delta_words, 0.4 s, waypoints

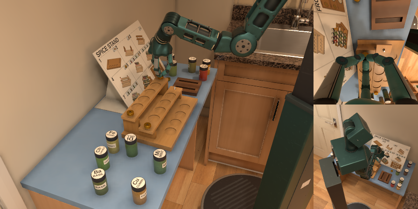R 3 550 1022, 0 100 0, 61 0 -80, 7, tips 0 -13 152, 9 5 151, -10 6 152. Base. Camera 680, -2 57 82, 100 3 0

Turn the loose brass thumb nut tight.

R left 1 down 6 cw 52 close 2t500502501i502501501m503498500 B500500500
